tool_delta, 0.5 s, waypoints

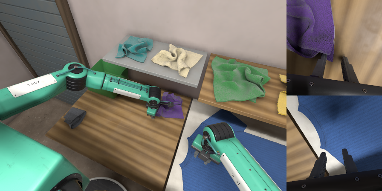R 241 668 228, 1 100 -1, 78 -2 -63, 36. L 59 785 530, 6 99 13, -37 14 -92, 34. Base. Camera 808, -1 75 66, 100 1 0

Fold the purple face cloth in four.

R500500500 L500500506 B500500500
